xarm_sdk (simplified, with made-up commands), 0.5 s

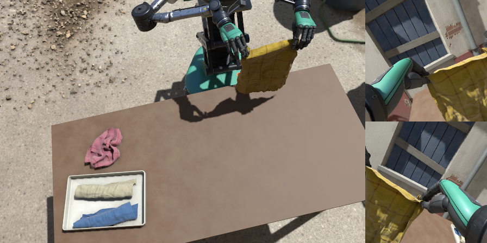R 551 -58 1165, 63 27 -73, 74 5 67, 0, tips 17 39 125, 25 52 126, 8 50 127, -13 47 122, -27 49 109. L 555 152 1164, 63 -27 -73, -75 4 -66, 0, tips 15 -46 125, 23 -53 127, 4 -50 126, -13 -47 122, -28 -48 110. Base. Camera 1261 -352 2154, -42 0 -91, 16 98 -7
right.set_servo_cartesian([551.2, -58.2, 1164.8, 137.5, -9.5, 102.7])
right.set_gripper_position(0)
right.move_thumb(16.9, 39.5, 125.2)
right.move_index(24.8, 52.0, 125.8)
right.move_middle(8.5, 50.2, 126.9)
right.move_ring(-12.6, 47.0, 121.8)
right.move_little(-27.2, 49.2, 109.4)
left.set_servo_cartesian([555.0, 152.0, 1164.1, -138.0, -10.1, -102.1])
left.set_gripper_position(0)
left.move_thumb(14.6, -46.5, 124.6)
left.move_index(23.3, -53.2, 126.6)
left.move_middle(4.1, -50.2, 126.3)
left.move_ring(-12.7, -46.8, 121.8)
left.move_little(-27.9, -48.4, 109.6)
base.move(0.0, 0.0, 0.0)

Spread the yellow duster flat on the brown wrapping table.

right.set_servo_cartesian([551.8, -59.4, 1164.4, 137.5, -9.6, 102.7])
right.set_gripper_position(1)
right.move_thumb(18.5, 71.9, 109.7)
right.move_index(19.4, 35.9, 118.3)
right.move_middle(5.4, 38.5, 121.3)
right.move_ring(-12.6, 46.8, 121.8)
right.move_little(-28.0, 49.5, 109.3)
left.set_servo_cartesian([555.6, 151.0, 1163.9, -138.1, -10.0, -102.1])
left.move_thumb(18.9, -77.2, 109.8)
left.move_index(18.5, -32.0, 117.1)
left.move_middle(4.7, -41.4, 121.6)
left.move_little(-27.8, -48.4, 109.6)
base.move(-16.7, 50.6, 0.0)
